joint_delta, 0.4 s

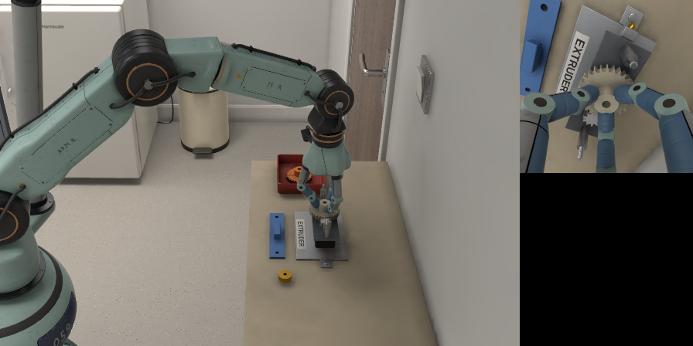R joints -29 35 68 -5 67 22, 521 287 81, 2 2 -100, 99 13 2, 18, tips 0 -17 146, 14 9 146, -15 8 146. Torso joints 202. Base. Camera 657 -823 890, -20 81 -55, 97 24 0

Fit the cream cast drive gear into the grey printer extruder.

R500502502500496500485t500512494i484492491m515491492 B500500500
